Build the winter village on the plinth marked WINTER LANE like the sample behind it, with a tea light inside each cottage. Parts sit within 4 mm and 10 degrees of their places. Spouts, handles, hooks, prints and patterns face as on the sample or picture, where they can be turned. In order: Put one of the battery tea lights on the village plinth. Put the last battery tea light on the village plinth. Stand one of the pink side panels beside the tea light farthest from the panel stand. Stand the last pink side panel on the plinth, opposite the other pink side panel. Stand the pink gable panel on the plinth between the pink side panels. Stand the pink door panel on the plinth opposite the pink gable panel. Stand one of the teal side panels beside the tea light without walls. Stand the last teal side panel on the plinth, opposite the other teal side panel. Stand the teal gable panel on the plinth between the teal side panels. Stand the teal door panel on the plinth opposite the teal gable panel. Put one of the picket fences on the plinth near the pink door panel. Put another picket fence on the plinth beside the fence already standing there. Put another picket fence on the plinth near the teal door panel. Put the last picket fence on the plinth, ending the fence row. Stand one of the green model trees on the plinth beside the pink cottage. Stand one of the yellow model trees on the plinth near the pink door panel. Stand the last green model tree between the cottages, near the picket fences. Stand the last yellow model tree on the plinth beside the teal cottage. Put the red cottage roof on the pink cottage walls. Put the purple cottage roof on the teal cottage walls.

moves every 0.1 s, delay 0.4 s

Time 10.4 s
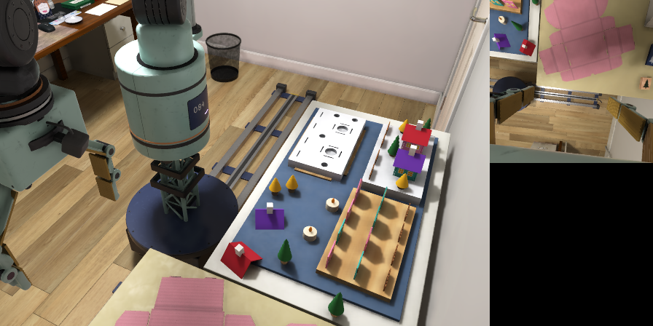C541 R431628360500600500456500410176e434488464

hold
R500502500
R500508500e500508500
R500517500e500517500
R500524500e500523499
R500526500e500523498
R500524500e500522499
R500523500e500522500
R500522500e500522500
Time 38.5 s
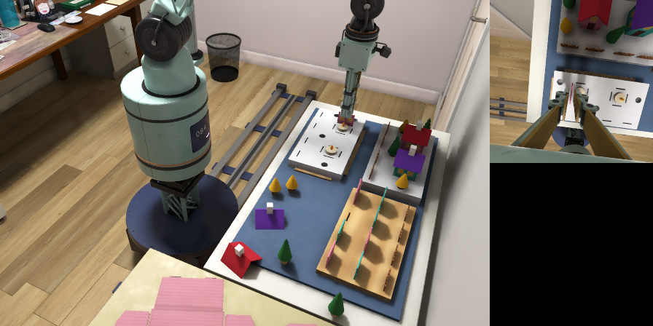C541 R579682530500600500457500410013e517498547

R486501447500482500500
R484501440499479501500
R482500432499477501500
R482500430498476500500
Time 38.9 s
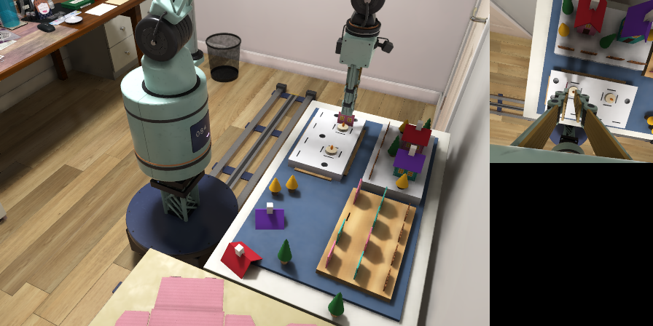C541 R577677521501600501467501406016e512496541

R482500429498476500500
R482500429497476500500
R482501429497476501500
R481501429497476501500
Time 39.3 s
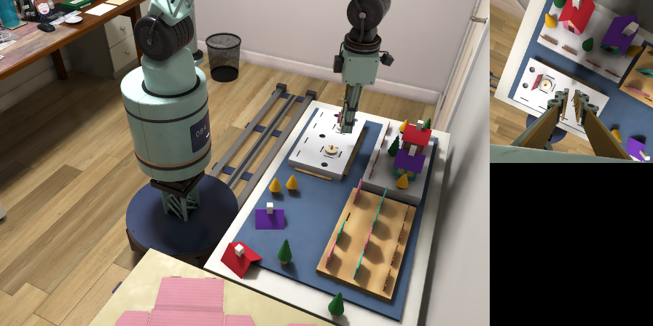C541 R570677496501600502497502400016e508498526

R482501429497476501500
R481500429497476500500
R482500428497476500500
R482501429497476501500
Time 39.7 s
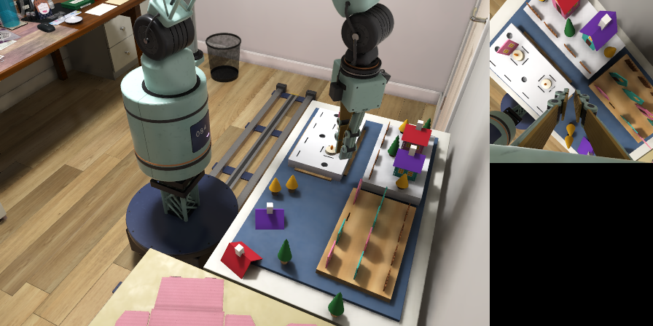C541 R564677470501600503527502404016e505501514

R483501430497476501500
R483501433497477500500
R484502440497480500500
R487505449497483500500
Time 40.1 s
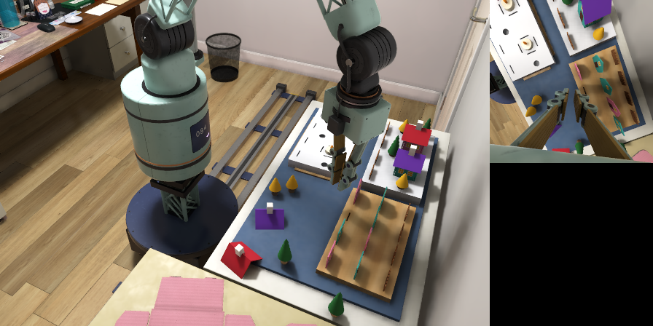C541 R557677441501600503558502419016e502506498

R491508462497487500500
R494510473497491500500
R497510486
R499508494497498501500
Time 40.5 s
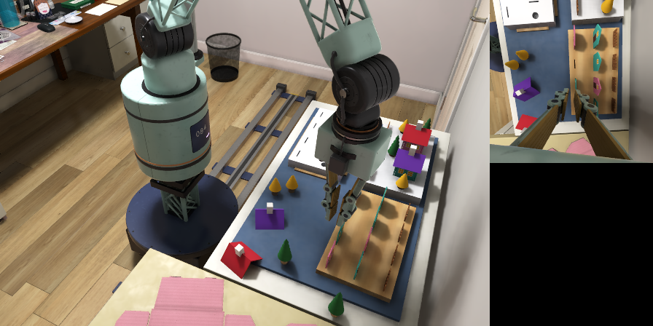C541 R550678414501600503581501442016e498514483

hold
hold
hold
hold
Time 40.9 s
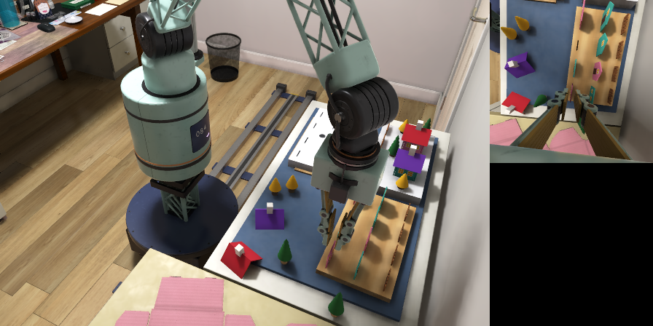C541 R547681401501600502589500454016e498520475

R500504500
R500508500
R500512500
R500513500
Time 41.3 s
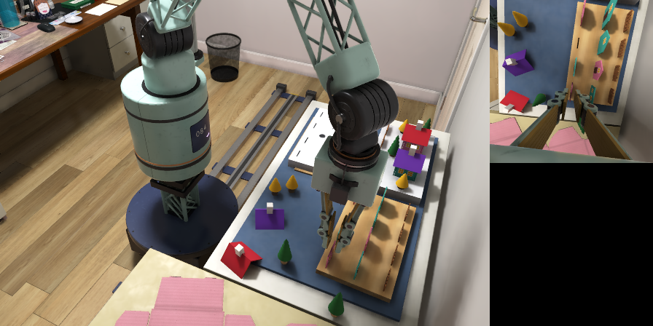C541 R547682401500600500589500455016e498520475

R500513500
R500511500500500500484
hold
R500502500
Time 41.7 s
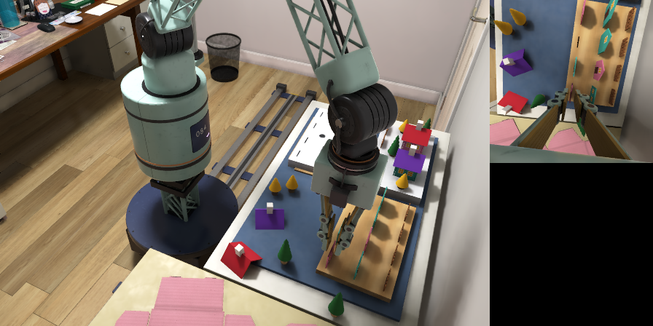C541 R547685401500600500589500455016e500522474

hold
hold
hold
hold
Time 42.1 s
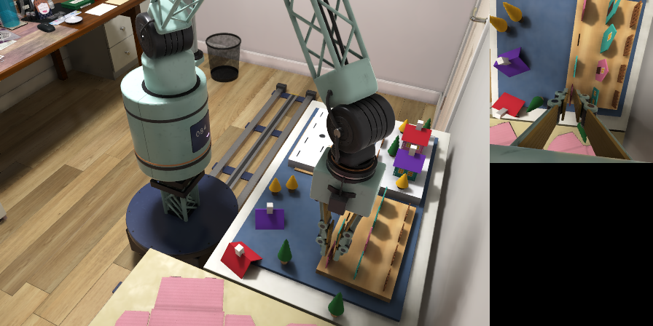C541 R547689401500600500589500455014e500523472

R500494500
R500487500
R500476500
R500469502500501500500
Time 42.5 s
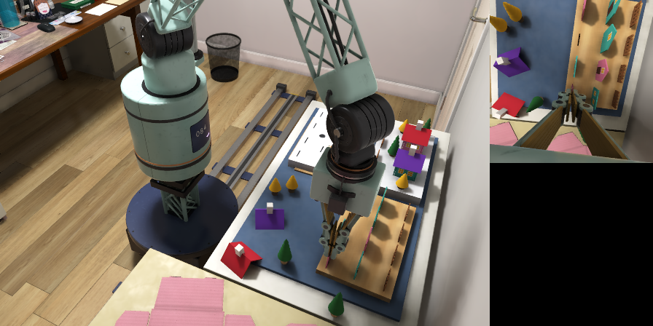C541 R547689401500600500589500455001e500523472

R502465509501504500500
R504465517501507500500
R507472530501511500500
R510479543501515501500
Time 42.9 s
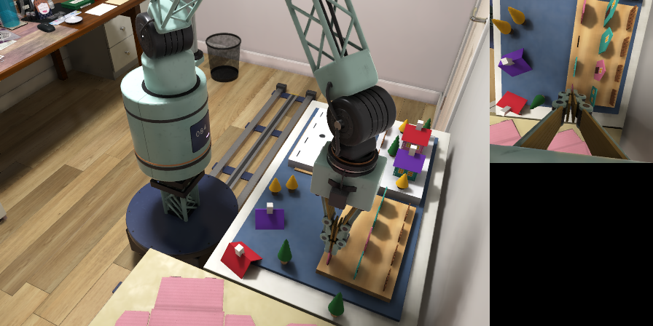C541 R547684401500600499589500455001e499520475

R514488555500520500500
R515496562501524500500
R516500568502526500500
R517501571503526500500
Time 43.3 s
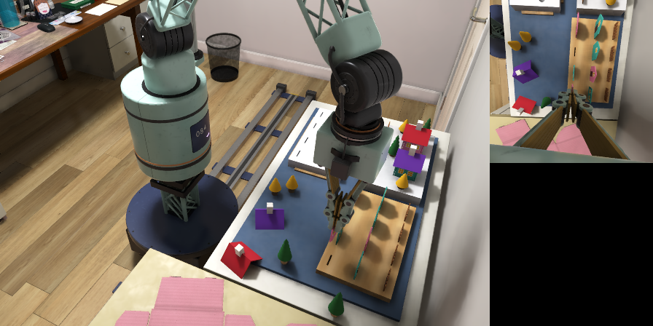C541 R549669410501600499583499444001e495509488

R517500572502526500500
R517500571502527500500
R517500572503527500500
R517501572503527499500
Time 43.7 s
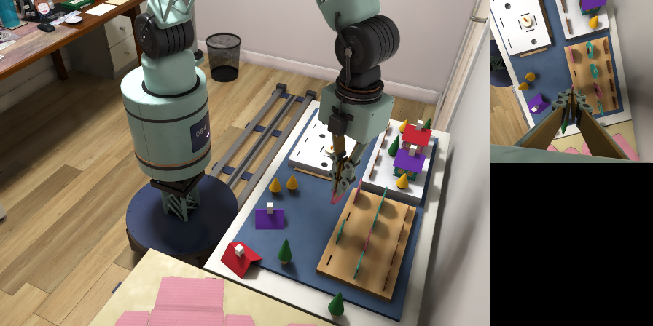C541 R554667433500600498562498422001e497503500

R517503572503527499500
R517506572503527499500
R517512571503526499500
R516516568503525499500
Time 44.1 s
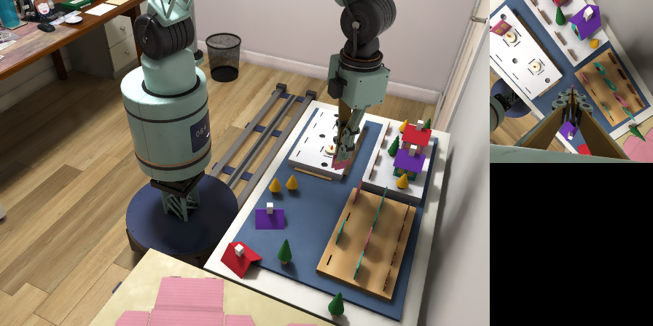C541 R562667466499600497523497403001e500496521

R515519561503523499500
R513520553503520499500
R509520540504515499500
R507519528503510499500
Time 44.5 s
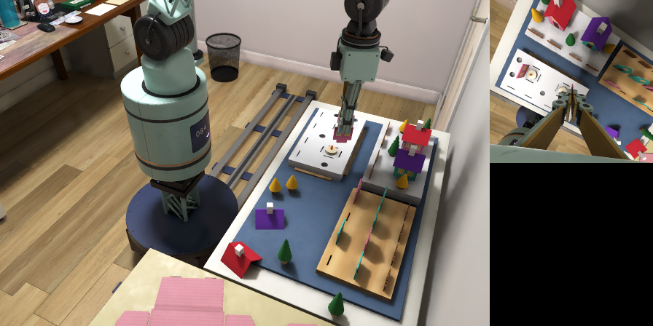C541 R567670492500600497489497401001e503494531

R504514514503505499500
R502510506
hold
hold
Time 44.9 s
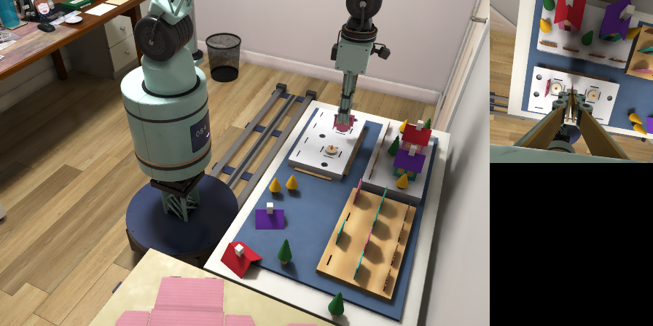C541 R572678514500600497461498408001e510496540

hold
hold
R500502500
R501504500
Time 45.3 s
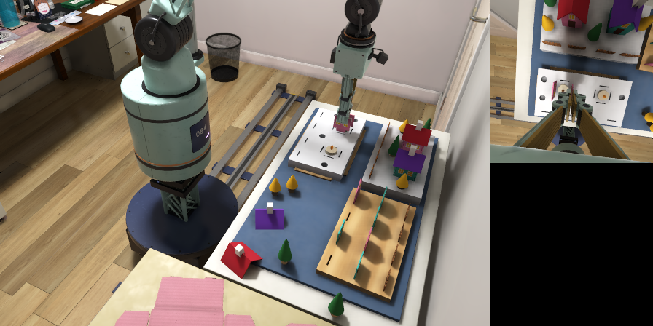C541 R573682518500600500457500410001e514497540

R501505500
R500504499
R500504499
R500505500500501500500
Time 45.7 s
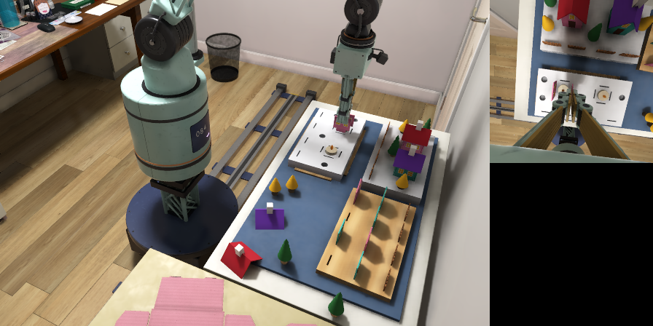C541 R573682518500600500457500410001e514498540

R500506500
R500506500
R500506500
R500506500
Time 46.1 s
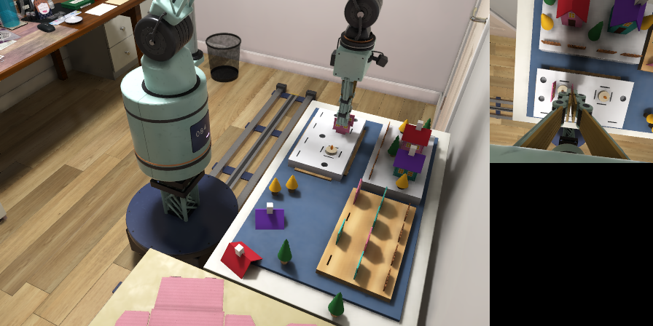C541 R573684518500600500457500410001e516499539

R500506500
R500507500
hold
R500508500
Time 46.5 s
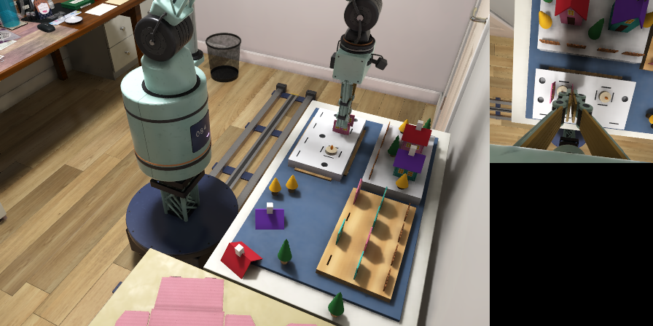C541 R573686518500600500457500410001e517500539

hold
hold
R500504500500500500510
R500501500500500500507
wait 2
R500499500
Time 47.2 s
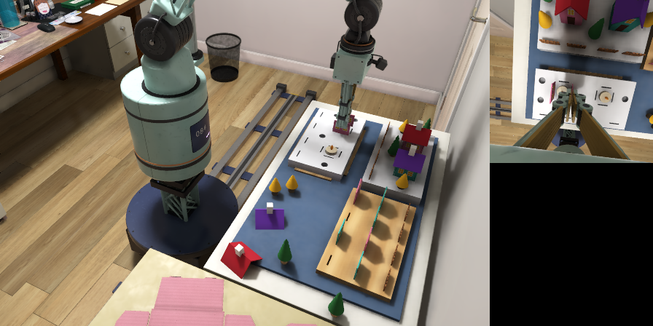C541 R573686518500600500457500410001e517500539

hold
hold
hold
R500494500
R500487500500499500503
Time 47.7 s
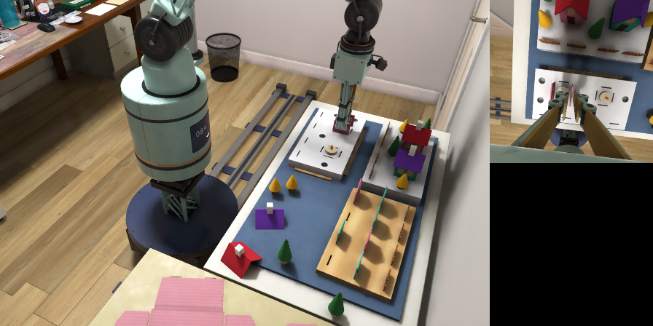C541 R573686518500600500457500410013e517500539

R500478496500497500500
R500473490500493500500
R499470478500486500500
R499473468500479500500
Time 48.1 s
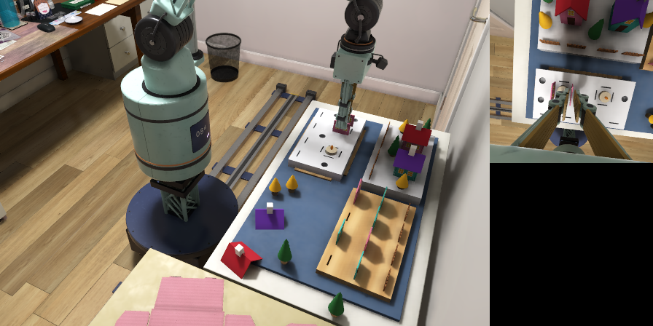C541 R573684518500600500457500410013e517499539

R500482457500473500500
R499491451500468501500
R499497448499466501500
R499499448499466500500
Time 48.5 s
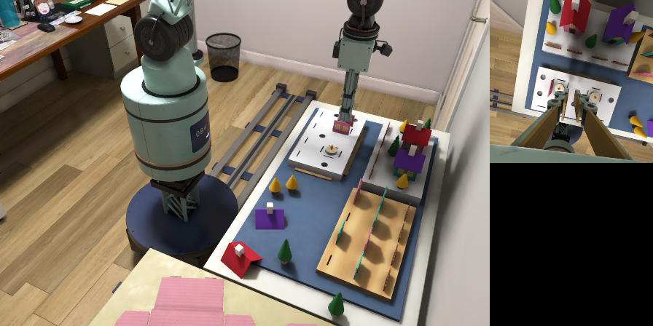C541 R573673512501600500470500405016e509495540

R499500448498466500500
R499501447498466500500
R499501448498466500500
R499502446498466500500
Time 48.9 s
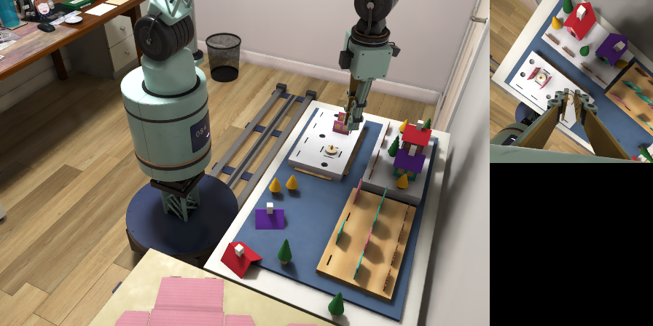C541 R573669492500600502515502401016e506495531

R499506447498466500500
R499510452498469500500
R499512462498476499500
R499512474498484499500
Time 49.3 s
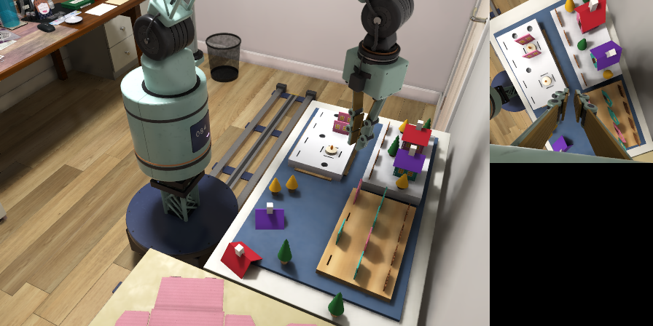C541 R573669471500600502560501420016e506499519

R499510487497491500500
R500507495
R501503500
hold
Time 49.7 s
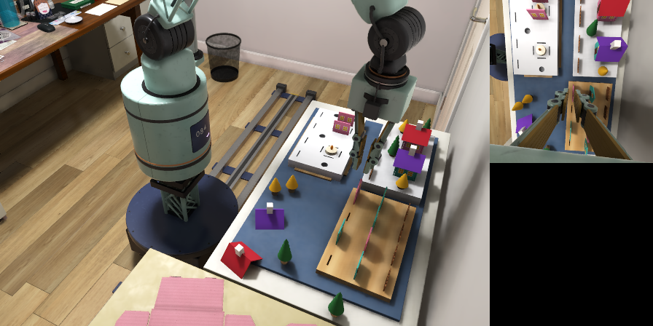C541 R573672453500600502586501450016e508505507

hold
hold
R499503500
R499507500
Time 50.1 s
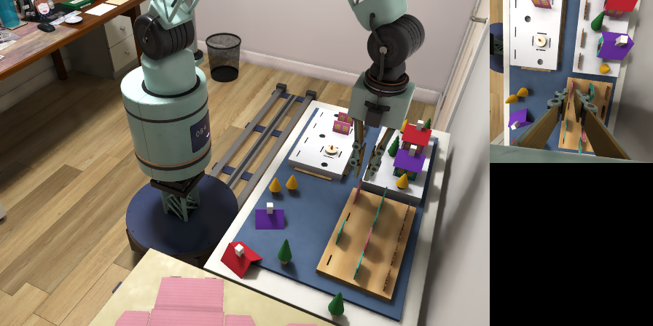C541 R573675451500600500589500454016e510507505

R500511500
R500514500
R500515500
R500515500
